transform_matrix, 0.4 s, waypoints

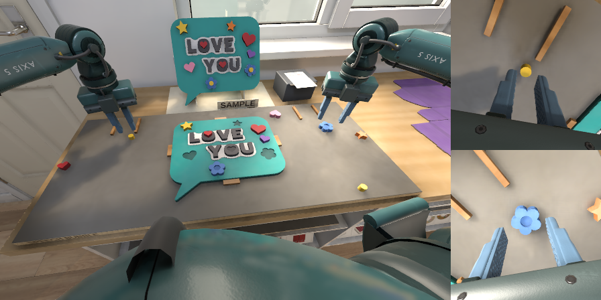R 430 -447 62, 0 0 -100, -57 -83 0, 48. L 554 137 61, 0 0 -100, 8 -100 0, 23. Base. Head -16 48. Camera 105 -22 391, 64 -19 -74, -28 -96 0
right matrix: 0.825 -0.565 -0.001 0.430 -0.565 -0.825 -0.002 -0.447 0.000 0.002 -1.000 0.062; gripper: 0.048
left matrix: 0.997 0.082 0.000 0.554 0.082 -0.997 -0.003 0.137 0.000 0.003 -1.000 0.061; gripper: 0.023
base: 0.000 0.000 0.000
head: -0.286 0.836

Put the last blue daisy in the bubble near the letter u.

right matrix: 0.825 -0.565 -0.003 0.430 -0.565 -0.825 -0.003 -0.446 -0.001 0.004 -1.000 0.034
